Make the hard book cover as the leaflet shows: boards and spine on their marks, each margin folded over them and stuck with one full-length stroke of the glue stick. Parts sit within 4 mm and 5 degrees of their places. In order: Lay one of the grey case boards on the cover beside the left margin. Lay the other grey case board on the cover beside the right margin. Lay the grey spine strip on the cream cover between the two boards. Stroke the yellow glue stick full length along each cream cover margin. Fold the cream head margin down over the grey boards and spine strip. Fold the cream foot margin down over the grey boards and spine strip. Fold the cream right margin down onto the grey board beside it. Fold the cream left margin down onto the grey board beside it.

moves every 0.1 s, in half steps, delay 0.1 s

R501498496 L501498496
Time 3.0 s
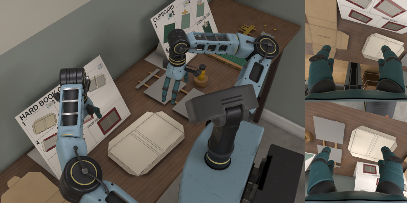C547 R520741489500600500457500410112t519434631i519566631m481566631r481434631e595702495 L442733436500600500543500590112t519566631i519434631m481434631r481566631e456691361

B499496499
B498487498
B497475496
B495464494
L508500509 B493456492
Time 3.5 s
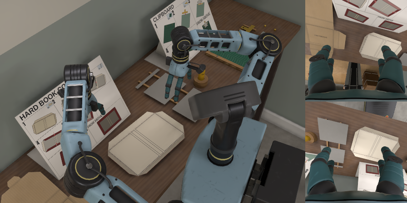C547 R526741497501600500456500410112t519434631i519566631m481566631r481434631e602702503 L448733444500600500544500590112t519566631i519434631m481434631r481566631e462690371

B492451491
B492449491
B492450492
B493455492
B494464493
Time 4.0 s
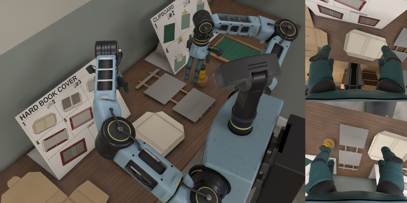C547 R547741521500600499453500412112t519434631i519566631m481566631r481434631e621702524 L467733471500600500547500588112t519566631i519434631m481434631r481566631e477691396

B496474495
B498486498
hold
hold
hold
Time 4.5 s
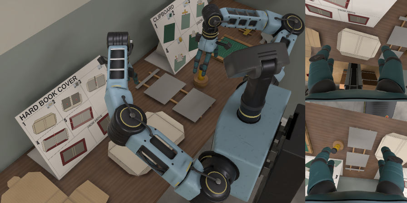C547 R552741526500600500453500412112t519434631i519566631m481566631r481434631e626703530 L471733477500600500548500588112t519566631i519434631m481434631r481566631e481691402

hold
hold
hold
hold
hold
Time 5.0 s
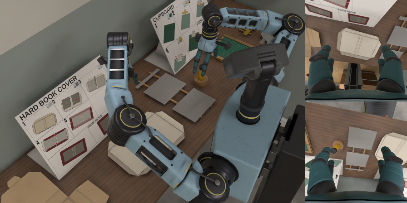C547 R552741527500600500453500412112t519434631i519566631m481566631r481434631e626702529 L471733478500600500548500588112t519566631i519434631m481434631r481566631e481691403

hold
hold
hold
hold
Rt500495498i500505498m500505498r500495498
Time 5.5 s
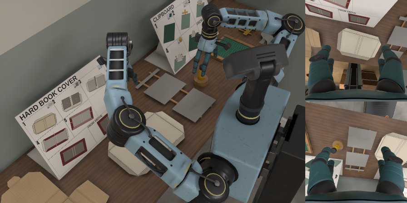C547 R552741527500600500453500412112t519434631i519566631m481566631r481434631e626702529 L471733478500600500548500588112t519566631i519434631m481434631r481566631e481691403

Rt500485493i500515493m500515493r500485493
Rt500477486i500523486m500523486r500477486
Rt500477483i500524483m500524483r500476483
Rt500484487i500518486m500518486r500482486
Rt500492493i500510492m500510492r500490492
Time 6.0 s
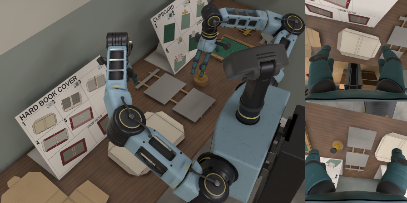C547 R552741527500600500453500412112t519409616i519590616m481590616r481410616e626702529 L471733478500600500548500588112t519566631i519434631m481434631r481566631e481691402

hold
hold
R499514496500488500500t500507505i500493505m500493505r500507505 L493516481501488496500t500494500i500506500m500506500r500494500
R496530493500474500500t500513509i500486509m500486509r500514509 L482534466503476490500t500488500i500512500m500512500r500488500
R494552490500456500500t500513509 L469558446503460482500t500488500i500512500m500512500r500488500
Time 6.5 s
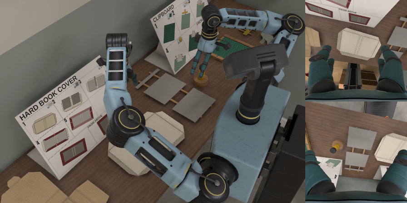C547 R552743527500600499457500410112t519412618i519589617m481589617r481411617e626702529 L470735476502600500543499590106t519561631i519439631m481439631r481561631e479692400

R491566487502442501500t500505503i500489506m500489506r500511506 L461574431504448478500t500489500i500511500m500511500r500489500
R490574485502434501500t500503501i500496502m500496502r500504502 L455586423504438476500t500489500i500511500m500511500r500489500
R490578485502432501500i500497502m500497502r500503502 L454590419505436474500t500489500i500511500m500511500r500489500
R492580485499430502500t500503502 L455592417506434472500t500489500i500511500m500511500r500489500
R491582487499430502500t500504502i500490505m500490505r500510505 L455592417504434472500t500489500i500511500m500511500r500489500
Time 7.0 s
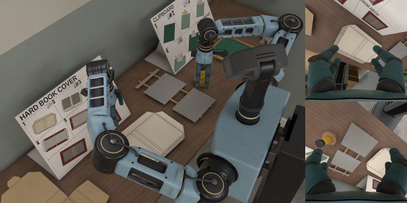C547 R549758525501600500500500400112t519420622i519579623m481579623r481421623e626703530 L461752462517598508503492600072t519543631i519455631m481455631r481545631e470701383

R491582487500430500500t500501500i500499501m500499501r500501501 L455592417504434472500t500489500i500511500m500511500r500489500
R489580487502430501500t500501501 L455594417503434474500t500488500i500511500m500511500r500489500
R489580487502430501500 L455594415505434474500t500488500i500512500m500512500r500488500
R491582487501430502500 L455594415505436474500t500488500i500512500m500512500r500488500
R491580487501432502500 L455590417505436474500t500487500i500512500m500512500r500488500
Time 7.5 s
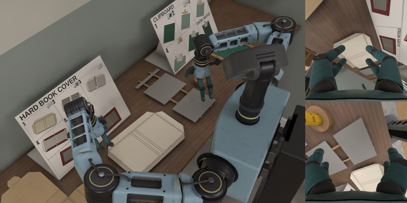C547 R547775523501600500548499412112t519422624i519578624m481578624r481422624e622709533 L452771446529593521456493590039t519526631i519471632m481471632r481530632e467712364

R491576487501434502500 L458586420504440476500t500488500i500513500m500513500r500487500
R492564490502444501500 L465574432503448480500t500494500i500512500m500512500r500488500
R494550490500456500500 L473558447502458484500t500496500i500506500m500506500r500494500e509520459
R498532493500472500500 L484536467501474490500t500498499i500503499m500503499r500497499e506512477
L493518481t500494498i500507497m500507497r500493497e503504490
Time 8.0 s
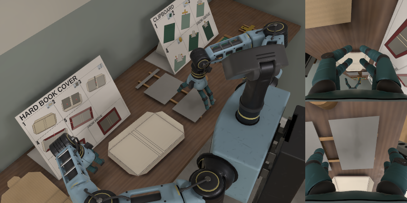C547 R545788521500600500577500436112t519422624i519578624m481578624r481422624e619715535 L445785434532589534428499569015t519515631i519484632m481484632r481516631e468719353

Lt500499500i500502500m500502500r500498500
hold
Li500499501m500499501r500501501
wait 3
R503498497 L502498499
hold
hold
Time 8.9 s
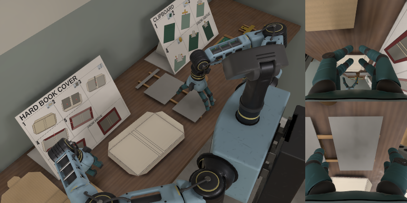C547 R545788521500600500578500438112t519422624i519578624m481578624r481422624e619716535 L444786433532588534427500568012t519514631i519486631m481486631r481514631e468719352

R502498499
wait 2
R502514499
R502528499
R502538499
R502540501
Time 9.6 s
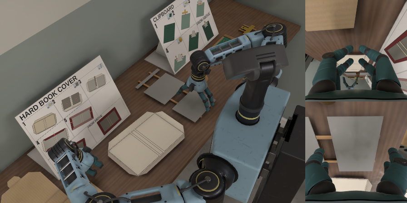C547 R546791521500600500578500438112t519422624i519578624m481578624r481422624e618717535 L444786433532588534427500568012t519514631i519486631m481486631r481514631e468719352

R502536501
R502532499
R502520499
hold
R501504498
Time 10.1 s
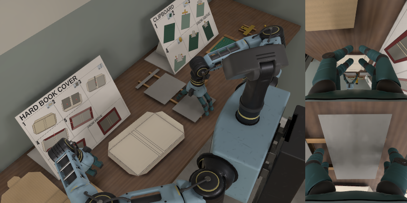C547 R546798521500600500578500438112t519422624i519578624m481578624r481422624e617719535 L444786433532588534427500568012t519514631i519486631m481486631r481514631e468719352

hold
hold
hold
Rt500513507i500487507m500487507r500513507
hold
Rt500513506i500487506m500487506r500513506
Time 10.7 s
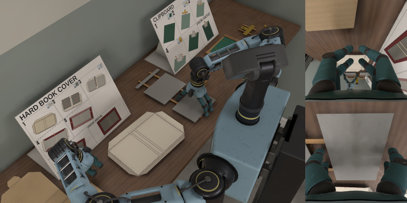C547 R546798521500600500578500438112t519427627i519574627m481574627r481426627e617720535 L444786433532588534427500568012t519514631i519486631m481486631r481514631e468719352

Rt500498499i500493502m500493502r500511503
Rt500501500i500497501m500497501r500502501
Rt500502501i500496502m500496502r500503501
R502486499t500504502i500497502m500497502
R502462499r500504502
R487444486500492500500
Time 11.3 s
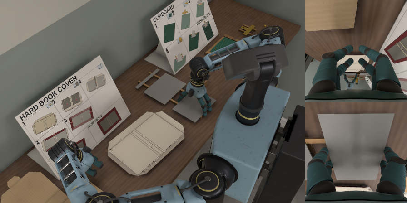C547 R546797521500600500578500438112t519431629i519570629m481570629r481431629e618719535 L444786433532588534427500568012t519514631i519486631m481486631r481514631e468719352

R463434461499476502500
R434444432499456502500i500496502m500496502
R409464408499440502500e392622507
R395482392501430502500
R385492383501424502500
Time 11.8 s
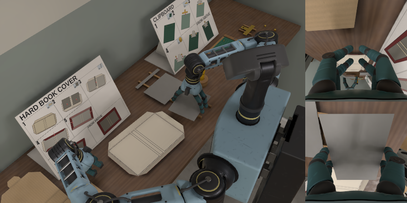C547 R535787510499600499591500458112t519431630i519570629m481570629r481431629e604734536 L445786433532588534427500568012t519514631i519486631m481486631r481514631e468719352

R384496379501422502500
R384496379501420502500e329562457
R385496377501420504500e333528450
R384496379501420504500e341506444
R384498379501422504500e347482439 L502498499
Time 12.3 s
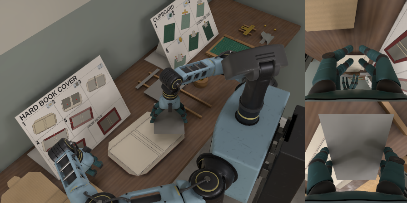C547 R510786487499600499599501512112t519431630i519570629m481570629r481431629e570747528 L444786433532588534427500568012t519514631i519486631m481486631r481514631e468719352

R384498381501422504500e358474429
R385498383499422504500
R386500386498424506500
R405512401498436506500
R436534432498454506500
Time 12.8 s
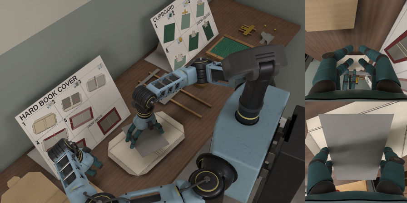C547 R486787464499600499578501562112t519431630i519570629m481570629r481431629e543742512 L444786433532588534427500568012t519514631i519486631m481486631r481514631e468719352

R465540463
R485532486499488504500
hold
hold
hold
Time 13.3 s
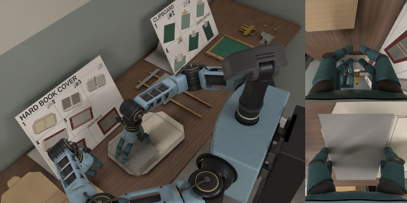C547 R480792457498600498567503574112t519431630i519570629m481570629r481431629e539743507 L444786433532588534427500568012t519514631i519486631m481486631r481514631e468719352

hold
hold
hold
R503498503
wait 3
R505510504
R507520506
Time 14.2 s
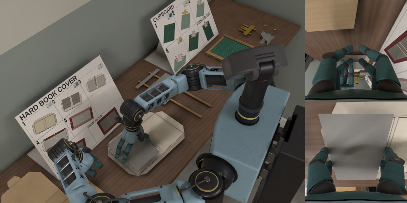C547 R479792457498600498568503574112t519431630i519570629m481570629r481431629e540743507 L444786433532588534427500568012t519514631i519486631m481486631r481514631e468719352

R507526504500502500500
R505524504
R504520501
R504516501
R504510501
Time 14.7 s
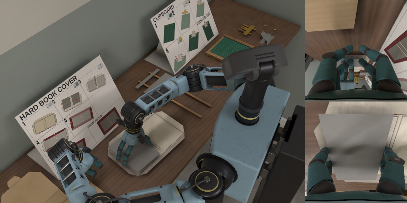C547 R480797458498600498568503573112t519431630i519570629m481570629r481431629e541745507 L444786433532588534427500568012t519514631i519486631m481486631r481514631e468719352

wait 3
Ri500498501m500498501r500503501
Rt500501500i500499500m500499500r500501500
Rt500499499i500501499m500501499r500499499
Rt500496498i500503498m500503498r500496498
Rt500496498i500504498m500504498r500496498
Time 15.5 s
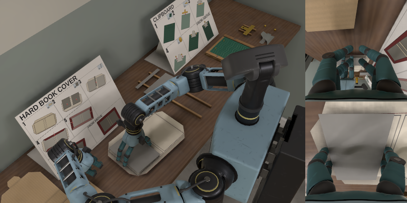C547 R480798458498600498568503573112t519430629i519571628m481571628r481430628e541745507 L444786433532588534427500568012t519514631i519486631m481486631r481514631e468719352

Ri500504498m500504498
R502494501i500502499m500502499
R502474501
R505452505500502500500
R514434531500514500500i500499500
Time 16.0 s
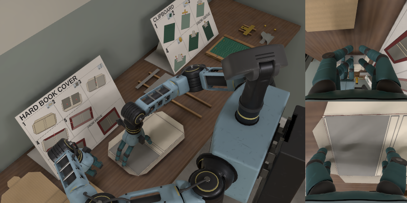C547 R480795458498600498568503573112t519427627i519574627m481574627r481427627e540744508 L444786433532588534427500568012t519514631i519486631m481486631r481514631e468719352

R526430563500530500500m500499500
R538446602498548499500t500499500
R549470632499562498500
R556488650499572496500
R560496660501576496500e600502575
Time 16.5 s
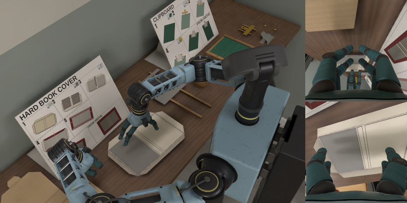C547 R487786477497600498588504547112t519426627i519573627m481573627r481427627e552741521 L444786433532588534427500568012t519514631i519486631m481486631r481514631e468719352

R561500662501576496500
R561500662501576496500
R561500660501576496500
R561500660501578496500
R560500660501578496500
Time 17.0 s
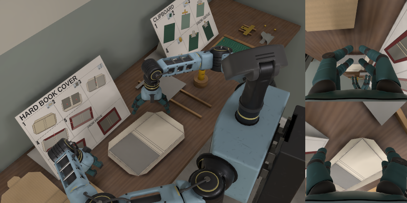C547 R499786509498600499600502496112t519426627i519573627m481573627r481427627e573740533 L444786433532588534427500568012t519514631i519486631m481486631r481514631e468719352

R560500660501576496500
R560498660502576499500
R557500653502572499500
R548508625502560499500
R535516591502544499500
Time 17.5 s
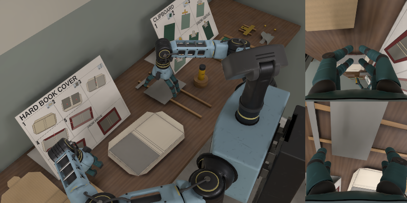C547 R511786540499600499585500447112t519426627i519573627m481573627r481427627e588735537 L445786433532588534427500568012t519514631i519486631m481486631r481514631e468719352

R521516551502526499500
hold
hold
hold
hold
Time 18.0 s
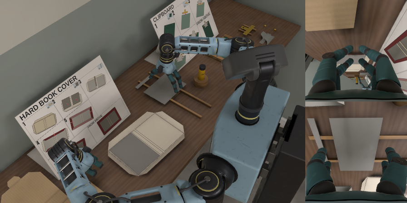C547 R513788547500600500578500438112t519426627i519573627m481573627r481427627e590734538 L444786433532588534427500568012t519514631i519486631m481486631r481514631e468719352

R502498499500500500500
hold
R501506498t500496497i500504497m500504497r500496497
R501520496
R501534496
R501540496t500499499m500502499r500498499
R501540496
R501536498
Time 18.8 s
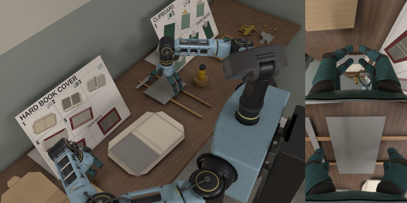C547 R513793547500600500578500438112t519422624i519577624m481577624r481423624e589736537 L444786433532588534427500568012t519514631i519486631m481486631r481514631e468719352

R502528499
hold
hold
hold
hold
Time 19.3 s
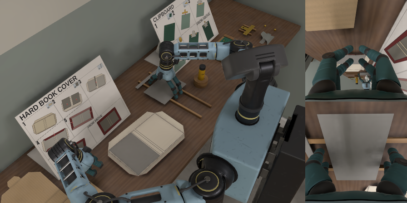C547 R513798547500600500578500438112t519423624i519577624m481577624r481423624e589737537 L444786433532588534427500568012t519514631i519486631m481486631r481514631e468719352

hold
hold
R501498496
R499498496
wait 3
Rt500507504i500496503m500494504r500506504
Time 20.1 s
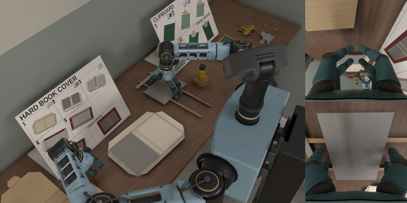C547 R513798546500600500578500438112t519423624i519577624m481577624r481423624e589737537 L444786433532588534427500568012t519514631i519486631m481486631r481514631e468719352

Rt500513507i500490507m500488507r500512507
Ri500489506m500488506r500512506
Rt500511504i500488505m500488504r500513504
Rt500499500i500497501m500499501r500503501
Rt500501501i500495502m500495502r500504502
R502496499
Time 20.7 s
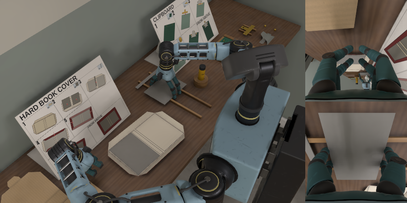C547 R513798546500600500578500438112t519431629i519570628m481570629r481431629e589737537 L444786433532588534427500568012t519514631i519486631m481486631r481514631e468719352

R502476499t500503501i500496502r500504502
R502452494500498500500
R499436475500484500500m500496502
R495434449500466500500
R493452421501446498500
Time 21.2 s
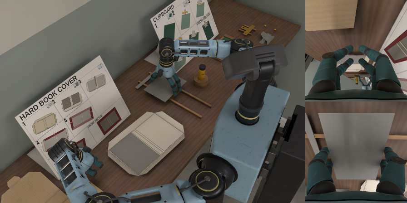C547 R513790543500600500583501444112t519431629i519570629m481570629r481431629e590735537 L444786433532588534427500568012t519514631i519486631m481486631r481514631e468719352

R492472402501434498500
R491488392499426496500
R491496390499424498500
R492498388499422498500
R492500388499422498500
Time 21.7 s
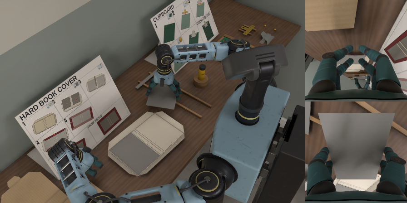C547 R510786523501600501600499490112t519432629i519570629m481570629r481431629e585736537 L444786433532588534427500568012t519514631i519486631m481486631r481514631e468719352

R490498387499422498500
R490498387501422498500
R490498387501422498500
R492500388501422498500
R491500390499424498500
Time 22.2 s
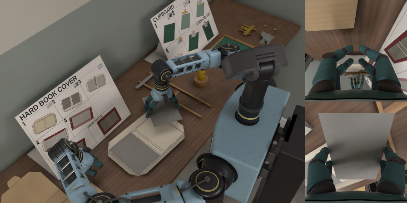C547 R508786500502600502590497544112t519432629i519570629m481570629r481431629e574740533 L444786433532588534427500568012t519514631i519486631m481486631r481514631e468719352

R491504396499428498500
R493524419499446498500
R498540448498464499500
R501538473
hold
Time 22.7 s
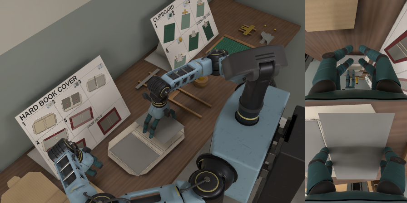C547 R506791485503600503568496573112t519431629i519570629m481570629r481431629e566744529 L444786433532588534427500568012t519514631i519486631m481486631r481514631e468719352

hold
hold
hold
hold
R502510501
R501520502500498500500
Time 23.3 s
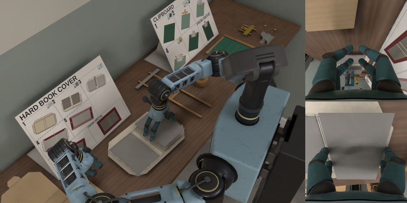C547 R506793485502600502568497573112t519431629i519570629m481570629r481431629e566744529 L444786433532588534427500568012t519514631i519486631m481486631r481514631e468719352

R501526502
R502524501
R502520499
R502516499
R502510501
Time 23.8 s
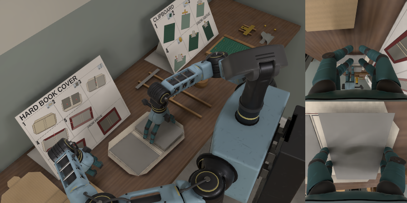C547 R506797485503600502567497574112t519431629i519570629m481570629r481431629e567746528 L444786433532588534427500568012t519514631i519486631m481486631r481514631e468719352

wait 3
Ri500498501m500497501r500503501
Rt500501500i500499500m500499500r500501500
Rt500499499i500501499m500501499r500499499
Rt500496498i500503498m500503498r500496498
hold
